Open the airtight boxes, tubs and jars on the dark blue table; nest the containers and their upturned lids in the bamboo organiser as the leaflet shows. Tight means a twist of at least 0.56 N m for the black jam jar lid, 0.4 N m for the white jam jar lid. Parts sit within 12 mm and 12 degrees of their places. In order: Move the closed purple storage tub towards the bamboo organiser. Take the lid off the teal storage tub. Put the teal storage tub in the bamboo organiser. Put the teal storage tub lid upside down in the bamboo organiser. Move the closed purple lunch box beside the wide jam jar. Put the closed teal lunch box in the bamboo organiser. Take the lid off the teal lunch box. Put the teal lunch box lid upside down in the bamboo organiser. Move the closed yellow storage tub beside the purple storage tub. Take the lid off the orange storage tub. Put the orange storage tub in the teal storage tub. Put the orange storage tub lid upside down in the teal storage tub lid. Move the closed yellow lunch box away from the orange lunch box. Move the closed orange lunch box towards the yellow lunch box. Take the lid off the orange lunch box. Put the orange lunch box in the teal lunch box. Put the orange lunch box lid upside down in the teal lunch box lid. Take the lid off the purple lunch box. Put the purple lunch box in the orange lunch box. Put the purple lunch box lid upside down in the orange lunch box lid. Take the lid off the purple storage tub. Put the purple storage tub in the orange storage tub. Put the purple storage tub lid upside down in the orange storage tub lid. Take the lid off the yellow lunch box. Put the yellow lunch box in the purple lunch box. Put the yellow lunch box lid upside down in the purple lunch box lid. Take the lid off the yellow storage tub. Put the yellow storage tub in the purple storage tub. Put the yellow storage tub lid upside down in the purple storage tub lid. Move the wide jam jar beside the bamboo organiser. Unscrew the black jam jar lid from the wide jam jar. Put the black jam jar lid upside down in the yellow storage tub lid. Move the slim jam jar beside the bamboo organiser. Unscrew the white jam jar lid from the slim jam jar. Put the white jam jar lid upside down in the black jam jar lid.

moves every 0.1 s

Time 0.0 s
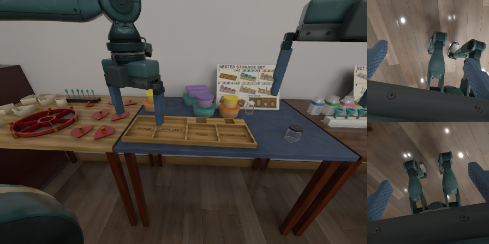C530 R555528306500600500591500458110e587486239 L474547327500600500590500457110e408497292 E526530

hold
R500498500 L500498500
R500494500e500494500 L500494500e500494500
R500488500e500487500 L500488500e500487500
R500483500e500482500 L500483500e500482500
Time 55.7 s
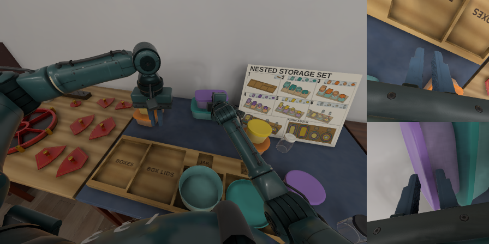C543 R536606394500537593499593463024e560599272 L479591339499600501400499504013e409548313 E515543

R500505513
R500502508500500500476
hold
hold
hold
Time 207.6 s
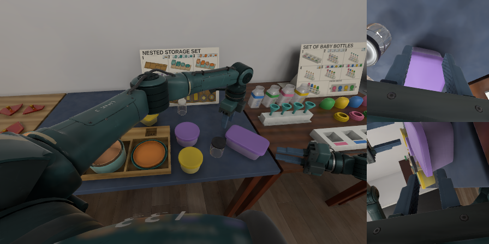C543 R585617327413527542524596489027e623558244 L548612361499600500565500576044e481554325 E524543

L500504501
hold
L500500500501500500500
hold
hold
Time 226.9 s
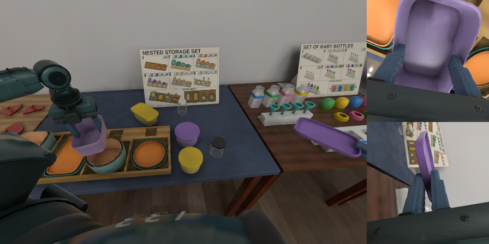C543 R622589314422500563501400500010e631562218 L417601336501600501595499532063e376541272 E524543

L437500495500507501500
L437500495500507501500
L438500495500507500500e498499480
L438501495500507500500e499501486
L438501496500507501500e499502491
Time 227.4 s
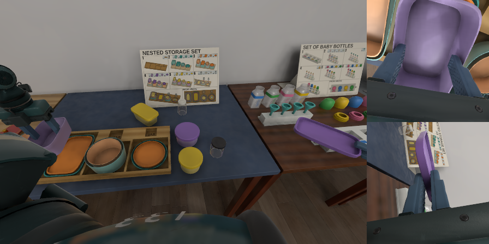C543 R622589314422500563501400501010e631562218 L382602334502600500598498520063e374539258 E524543

L439501496500507501500
L443502496500506501500
L454505497500505501500
L468506499500504501500
L482507500
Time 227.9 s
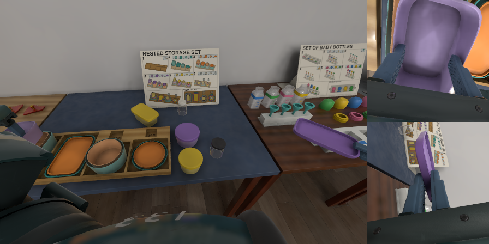C543 R622590314422500563501400501010e631563218 L354605332502600500600498509063e374541259 E524543

L493506500500501501500
L498503500
hold
hold
hold
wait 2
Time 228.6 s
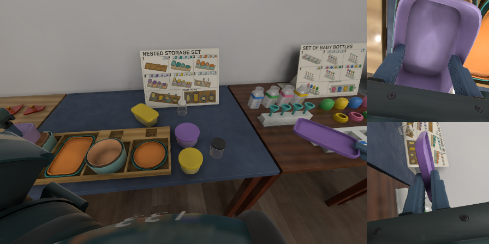C543 R622590314422500563501400501010e631563218 L352606332501600500600499508063e374541260 E524543

hold
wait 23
L501506502501501499500
L502513503
L501520502501500499500
L501525501
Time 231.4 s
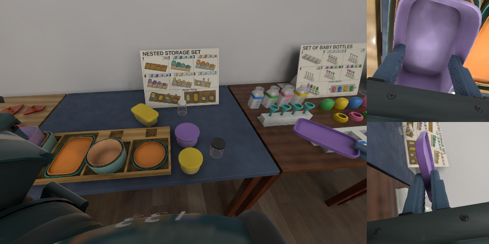C543 R622590314422500563501400501010e631563218 L353613332502600501600498508063e374542261 E524543

L500525500
L500522500
L500515500
L500508500500501500490
L500503500500501500490
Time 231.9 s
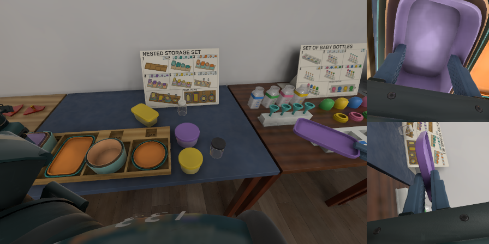C543 R622590314422500563501400501010e631563218 L353622333502600501600498507057e374543264 E524543

L500501500500500500490
L500500500500500500491
hold
hold
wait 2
L500494500
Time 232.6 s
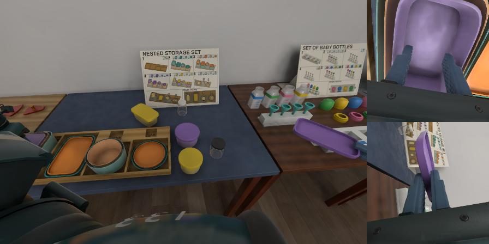C543 R622590314422500563501400501010e631563218 L353622333502600501600498507044e374543264 E524543

L501488500
L505481500500502500500
R499500500 L512475501500505500510
R492500501500499500500 L524474503500511500500
R482501504500498500500 L537477504500517500500e499500493
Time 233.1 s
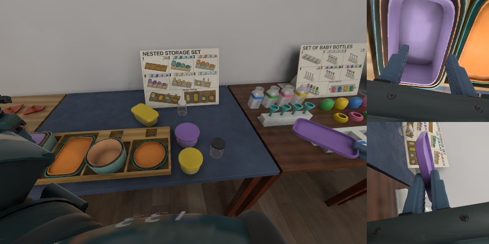C543 R620590314422500562501400501010e631562218 L359611333502600502600498498054e374541260 E524543

R467501507500497500500 L549482505500523500500
R453501509500496500500 L557486506500526500500
R444502511500496500500 L560487506500527500500
R439501512501496500500 L560487506500528500500
R437501512501495500500 L560487506500528500500e502504518
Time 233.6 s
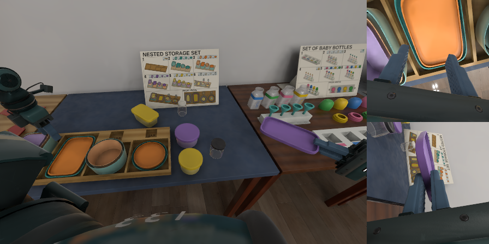C543 R594592320418500557501400500010e630565219 L389603336501600502587500451054e374541261 E524543

R437501512500495499500 L561488507500528500500e503506523
R438501512500495499500e495505520 L561487507500528500500
R438501512500495500500e493505524 L560487506500527500500
R437502512500495500500 L560487506500527500500
R437502512500495500500 L560487507499527500500
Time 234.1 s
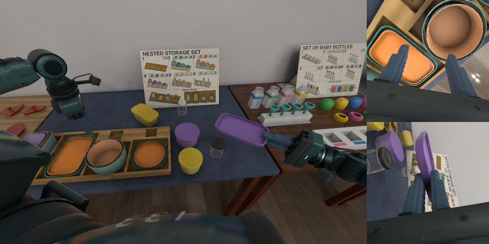C543 R559591326412500548500400500010e626568231 L422594339500600502550501413054e377543278 E524543

R438501512500495500500 L561487507499528500500
R438501512500495500500 L561488506500528500500
R437501512500495500500 L560487506500527499500
R437502512500496500500 L560487506500527499500
R438502513500496500500e470506537 L558488506500527500500e537497543
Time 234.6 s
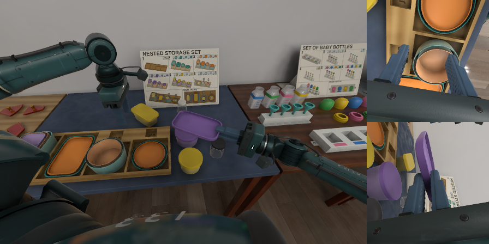C543 R524592333408500540500400500010e614575249 L456587343500600501499501400054e392544304 E524543

R439502512500495500500 L554491505500525500500
R443501511500496499500 L544495505500520500500
R450501510500497499500 L531500503500514500500
R463501507500497500500 L517503502500508499500
R477501505 L507504501
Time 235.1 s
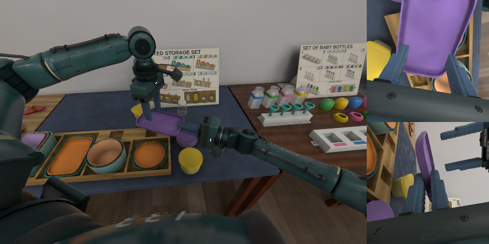C543 R495593338405500532500400500010e596577266 L477585345500600501466501406054e407543318 E524543

R489500502 L502503500
R497500501500500500500 L501501500501500500500
L500500500
L500500500500500500500
hold
hold
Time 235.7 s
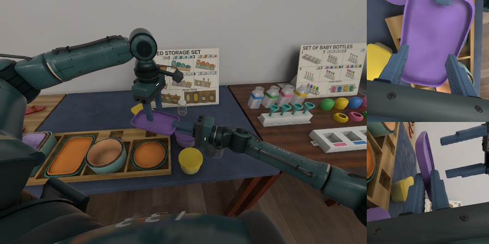C543 R492593339405500532500400500010e594577267 L477585345500600501465501406054e407544319 E524543

R501499500
hold
R501500500
hold
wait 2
L499504499
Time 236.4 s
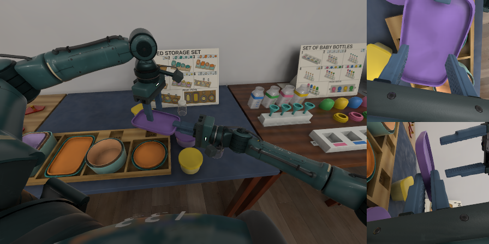C543 R492593339405500532500400500010e594577267 L477586345500600501465501406054e407544319 E524543

L499509498
L499514498
L499515498500501500500
L499511499
L499507500
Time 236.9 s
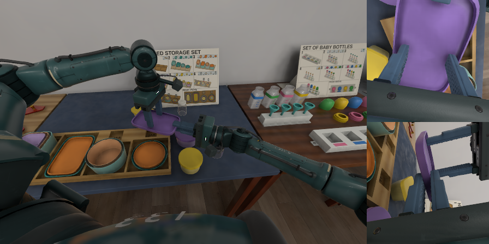C543 R492593339405500532500400500010e594577267 L477592344500600501465501406054e406546318 E524543

hold
L501501500500500500528
hold
L500501500
hold
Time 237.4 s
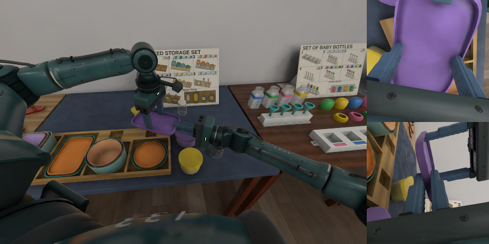C543 R492593339405500532500400500010e594577267 L477593344500600501465501406071e406546318 E524543

hold
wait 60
R500499500500500500517
hold
hold
hold
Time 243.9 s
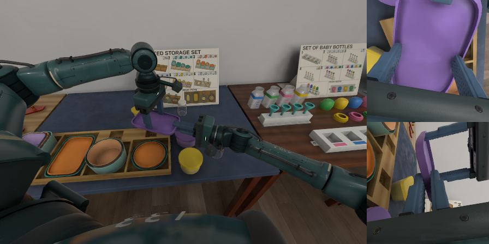C543 R492593339405500532500400500010e594577267 L477593344500600501465501406072e406546318 E524543

hold
hold
hold
hold
R503501499
R509500497
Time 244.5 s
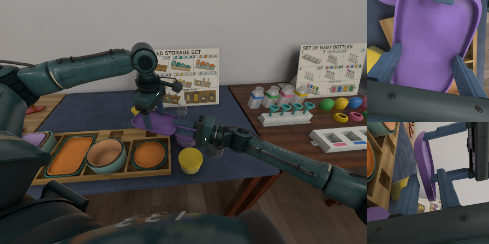C543 R493593339405500532500400500027e595577267 L477593344500600501465501406072e406546318 E524543

R516500494 L497500500500497500500
R524500492 L489502499500492500500
R525500491 L477505497500485499500
R520499493 L462509496500476499500
R512499496 L450511495500468500500
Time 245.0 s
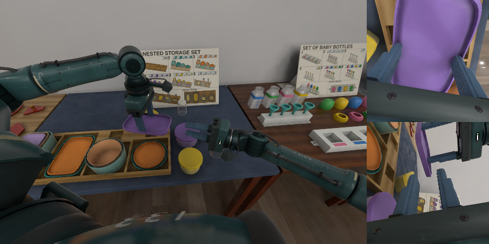C543 R504593335405500532500400500027e603576261 L467595343501600501487501401072e398546311 E524543

R505500498 L443513494500462500500
L439513493500460500500
R500500500 L438513493499459500500
L438514493499459500500
L438514494499460500500
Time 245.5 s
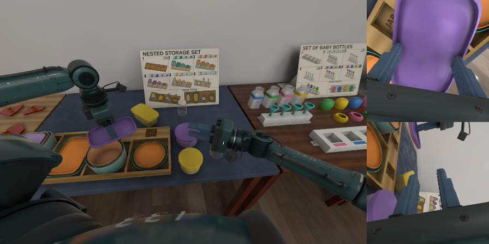C543 R505593334405500532500400500027e604576260 L434603340501600501560500420072e380543285 E524543

L439514494499460500500e485494460
L440515493500460500500e489497463
L441518494500461501500
L445523494500464501500
L453526495500470500500
